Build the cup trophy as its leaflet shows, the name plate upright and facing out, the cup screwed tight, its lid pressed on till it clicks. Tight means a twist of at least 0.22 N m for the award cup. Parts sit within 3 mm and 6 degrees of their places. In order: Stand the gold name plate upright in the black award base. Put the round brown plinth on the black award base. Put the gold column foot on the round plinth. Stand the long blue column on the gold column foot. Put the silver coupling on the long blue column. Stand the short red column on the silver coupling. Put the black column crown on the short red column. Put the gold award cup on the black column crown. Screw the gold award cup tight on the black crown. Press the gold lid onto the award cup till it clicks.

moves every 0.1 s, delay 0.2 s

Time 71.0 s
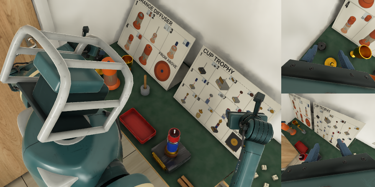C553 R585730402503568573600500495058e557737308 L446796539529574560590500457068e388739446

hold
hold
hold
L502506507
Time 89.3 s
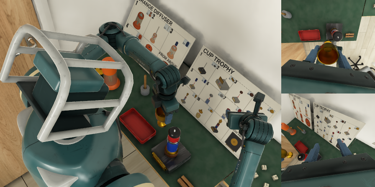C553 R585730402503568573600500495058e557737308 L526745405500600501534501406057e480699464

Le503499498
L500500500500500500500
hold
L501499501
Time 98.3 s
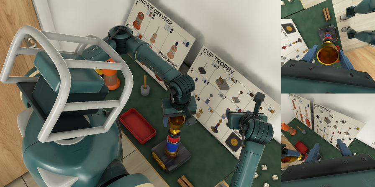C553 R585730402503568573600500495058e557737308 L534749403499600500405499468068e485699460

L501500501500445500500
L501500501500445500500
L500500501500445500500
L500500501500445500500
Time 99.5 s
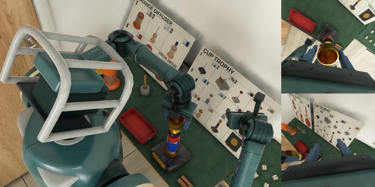C553 R585730402503568573600500495058e557737308 L535750404500600500590500456068e485703460

L499500500500447501500
L499500500500464501500
L500500500500484500500
hold
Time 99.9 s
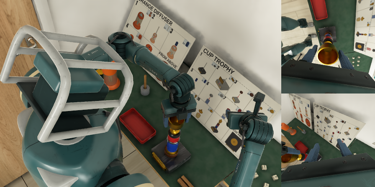C553 R585730402503568573600500495058e557737308 L534749404499600500594501535068e484706459

L500500500500500500460
L500500500500501500460
L500500500500501500460
L500500500500500500460
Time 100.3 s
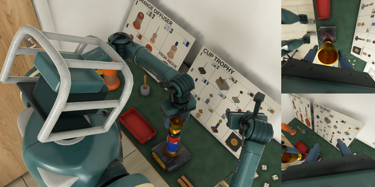C553 R585730402503568573600500495058e557737308 L534749404500600500592500538057e484706459

L501500501500501500490
L501500501500518500490
L501501501500540500490
L502502500500553500500
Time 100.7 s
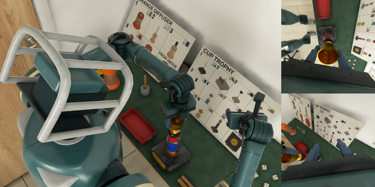C553 R584730402503568573600500495058e557737308 L534749404500600500596500528056e484706459

L502503500500555500500
L501503500500555500500
L501503500500555500500
L501503499500555500500
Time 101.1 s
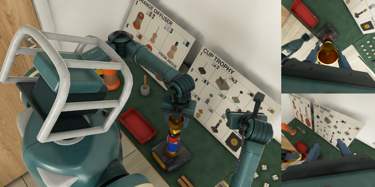C553 R584729402503568573600500495058e557737308 L535749404500600500587500451056e485704459

L501503499500555499500
L501503499500556499500
L501503499500555500500
L500503499500555500500
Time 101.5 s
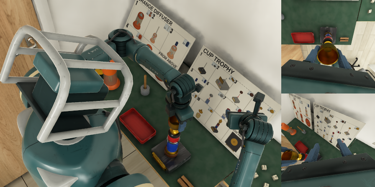C553 R584730402503568573600500495058e557737308 L535750404500600500523500403056e485702459

L500503499499555500500
L500503499499555500500
L499503499499556500500
L499503500499556500500
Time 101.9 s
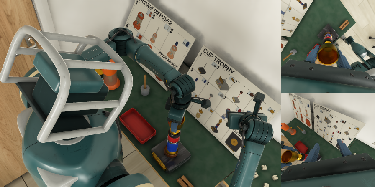C553 R584730402503568573600500495058e557737308 L535750403500600500445500417056e485700459

L499503500499555500500
L499503500499555500500
L499503500500555500500
L499503501500556500500
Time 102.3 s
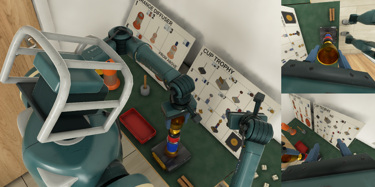C553 R584729402503568573600500495058e557737308 L534750403500600500401500484056e485699460

L499503501500555500500
L499503501500555500500
L499503502500556500500
L500503502500556500500
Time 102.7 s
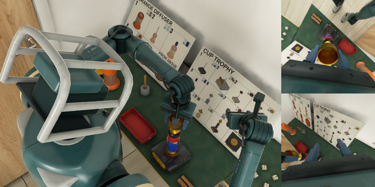C553 R584730402503568573600500495058e557737308 L534750403500600500421500561056e485698460

L500503502500555500500
L500503502500555500500
L501503502500555500500
L501503502500555500500
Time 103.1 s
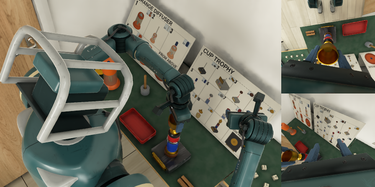C553 R584729402503568573600500495058e557737308 L534750404499600500492500600056e485697460

L501503502500554500500
L501503501500537500500
L501503501500515500500
hold
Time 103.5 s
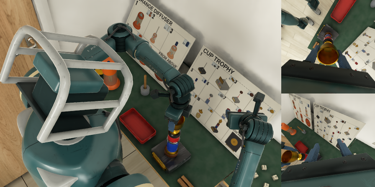C553 R584729402503568573600500495058e557737308 L534750404499600500556500583056e485697460

hold
L501500500500500500500
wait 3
L500500500500500500500
hold
hold
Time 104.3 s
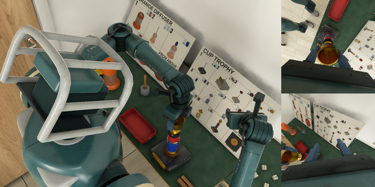C553 R585730402503568573600500495058e557737308 L534750404499600500562500578056e485696460

hold
hold
L500500500500500500515
L500500500500500500512
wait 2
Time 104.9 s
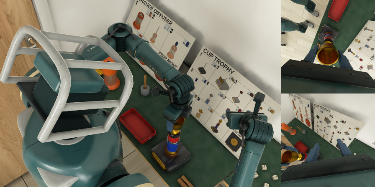C553 R585730402503568573600500495058e557737308 L534750404499600500562500578068e485696460

L500501500500488500500
L500501500500466500500
L500501500500451500500
L500500499500446500500
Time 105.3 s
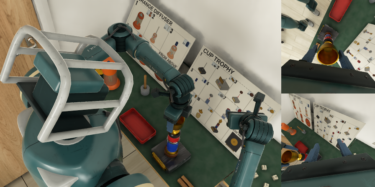C553 R585730402503568573600500495058e557737308 L534750404499600500543500590068e485697460

L500499499500445500500
L500499499500445500500
L500500499500444500500
L500500499500445500500
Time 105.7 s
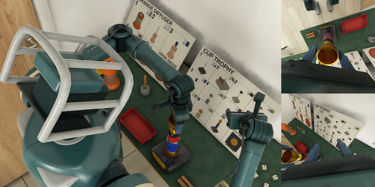C553 R585730402503568573600500495058e557737308 L534750404499600500464500593068e485698460

L501500499500445500500
L501500499500445500500
L501500500500445500500
L501500500500445500500
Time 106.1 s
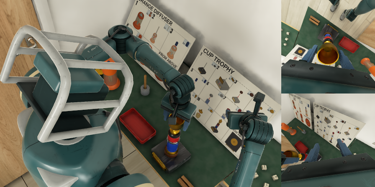C553 R585730402503568573600500495058e557737308 L534750403499600500411500546068e485698460

L501500500500445500500
L501500500500445500500
L501500500500445500500
L501501500500445500500
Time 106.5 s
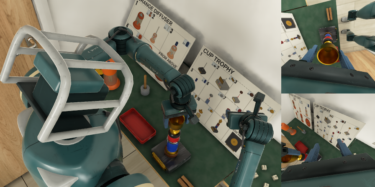C553 R585730402503568573600500495058e557737308 L535750403500600500410499457068e485700460

L501501500500445500500
L500500501500445500500
L500499501500445500500
L500500501500445500500
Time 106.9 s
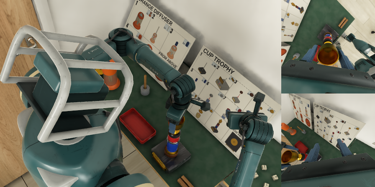C553 R585730402503568573600500495058e557737308 L535750403500600500470500405068e485702459

L500500501500445500500
L500500501500445500500
L500500501500445501500
L499500501500444501500
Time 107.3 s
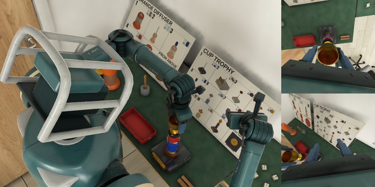C553 R585730402503568573600500495058e557737308 L535750404500600500549500413068e485703459

L499500501500445500500
L499500500500446500500
L499500500500445500500
L499500500500444500500
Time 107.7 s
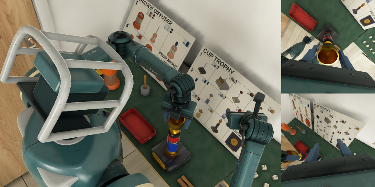C553 R585730402503568573600500495058e557737308 L535750404500600500597500477068e484705459

L499500500500455501500
L500500500500477501500
hold
hold
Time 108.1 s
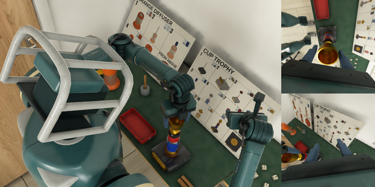C553 R585730402503568573600500495058e557737308 L534750404499600500593501538068e484707459

L500501500500500500460
L500500500500500500460
L500500500500500500460
L500500500500501500460
L501500501500500500490
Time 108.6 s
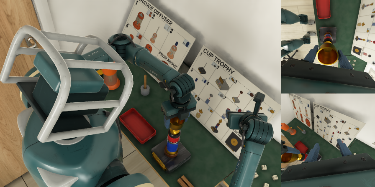C553 R585730402503568573600500495058e557737308 L534750404499600500592501538058e484707459

L501500501500500500490
L501500501500510500490
L501501501500532500500
L502502500500549499500
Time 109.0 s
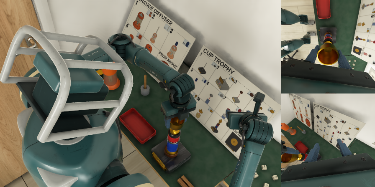C553 R584730402503568573600500495058e557737308 L534750404499600500593501537057e484707459

L502502500500554499500
L502503500500555499500
L502503500500556499500
L501503500499556499500
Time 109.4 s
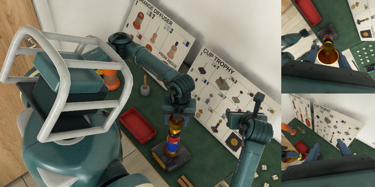C553 R584729402503568573600500495058e557737308 L535750404499600500595501468057e485705459

L501503499499555499500
L501503499499555500500
L501503499499556500500
L500503499499556500500
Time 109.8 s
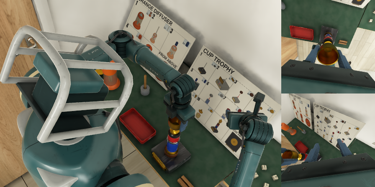C553 R584730402503568573600500495058e557737308 L535750404499600500550501414057e485703459

L500503499499556500500
L500503499499556500500
L500503499499555500500
L499503499499555500500
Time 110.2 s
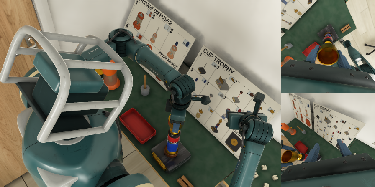C553 R584730402503568573600500495058e557737308 L535750403500600500461500408057e485701459

L499503500499556500500
L499503500499556500500
L499503500499556500500
L499503500500555500500
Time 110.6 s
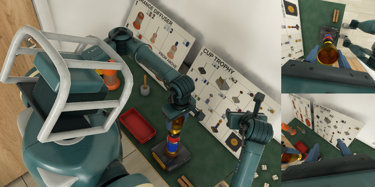C553 R584730402503568573600500495058e557737308 L535750403500600500406500466057e485700460

L499503501500555500500
L499503501500555500500
L499503501500556500500
L500503501500556500500
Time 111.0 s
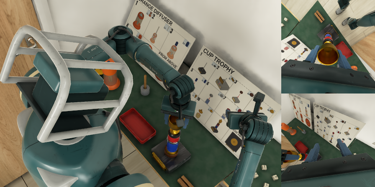C553 R584730402503568573600500495058e557737308 L534750403500600500407500536057e485699460

L500503502500555500500
L500503502500556500500
L500503502500556500500
L501503502500555500500
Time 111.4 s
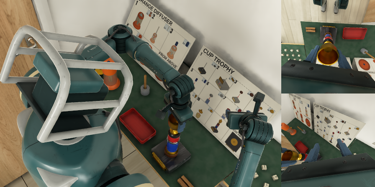C553 R584729402503568573600500495058e557737308 L534750404499600500473500596057e485698460

L501503502500555500500
L501503501500545500500
L501503501500524500500
hold
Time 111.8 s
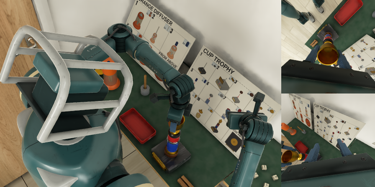C553 R584729402503568573600500495058e557737308 L534750404499600500551500586057e485697460

hold
L500500500
hold
hold
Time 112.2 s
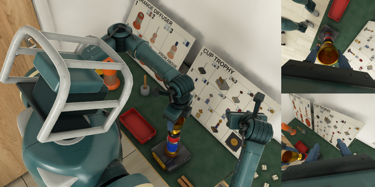C553 R584729402503568573600500495058e557737308 L534750404499600500561500579057e485697460

hold
L501500500500500500514
L501500500500500500512
L500500500
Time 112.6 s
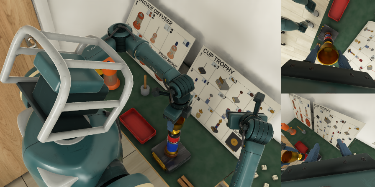C553 R585730402503568573600500495058e557737308 L534750404499600500561500579062e485697460

hold
L500500500500499500500
L500501500500483500500
L500502500500462500500
L499501500500449500500
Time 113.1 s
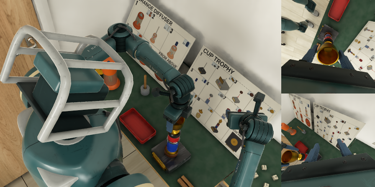C553 R585730402503568573600500495058e557737308 L534750404499600500559500581069e485697460

L499499499500445500500
L500499499500444500500
L501499499500445500500
L501500499500445500500
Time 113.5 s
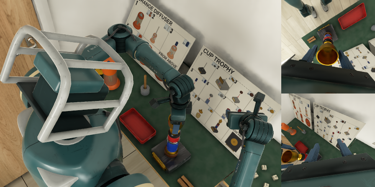C553 R585730402503568573600500495058e557737308 L534750404499600500488500599069e485698460

L500500499500444500500
L500500499500445500500
L501500499500445500500
L501500500500445500500
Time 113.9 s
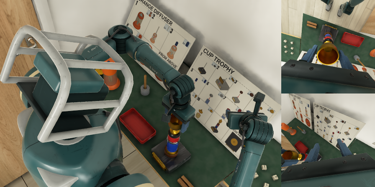C553 R585730402503568573600500495058e557737308 L534750403499600500419500558069e485699460

L501500500500445500500
L501500500500445500500
L501500500500444500500
L501501500500445500500
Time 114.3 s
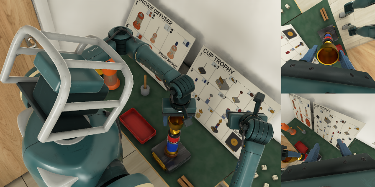C553 R585730402503568573600500495058e557737308 L535750403500600500402500481069e485700460

L501501500500445500500
L501500501500445500500
L500499501500445500500
L500500501500444500500
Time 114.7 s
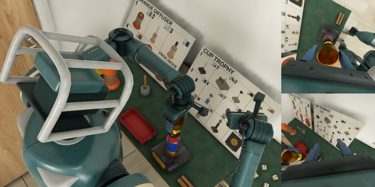C553 R585730402503568573600500495058e557737308 L535750403500600500448500415069e485702459

L500500501500444500500
L500500501500445500500
L500500501500445500500
L499500501500446500500
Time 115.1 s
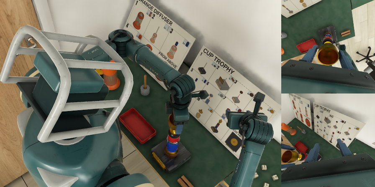C553 R585730402503568573600500495058e557737308 L535750404500600500527500404069e485704459

L499500501500445500500
L499500501500445501500
L499500500500445501500
L499500500500445500500
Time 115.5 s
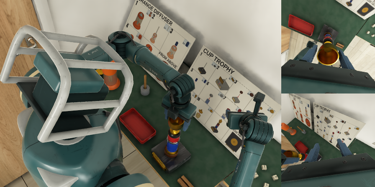C553 R585730402503568573600500495058e557737308 L535750404500600500589500454069e484706459

L499500500500446500500
L500501500500461500500
L500501500500483500500
L500500500500496500500
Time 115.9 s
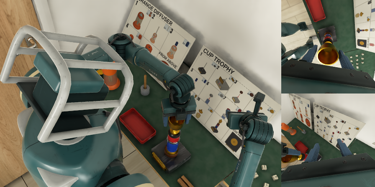C553 R585730402503568573600500495058e557737308 L534750404500600500595500531069e484708459

L500499500500500500460
L500500500500500500460
L500500500500500500460
L501500500500500500490
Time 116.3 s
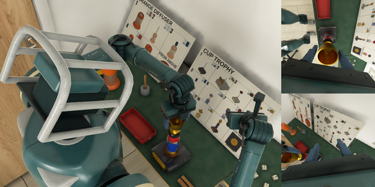C553 R585730402503568573600500495058e557737308 L534750404500600500592500538059e484708459

L501500500500501500490
L501501500500517500490
L501502500500539500500
L502502500500552500500
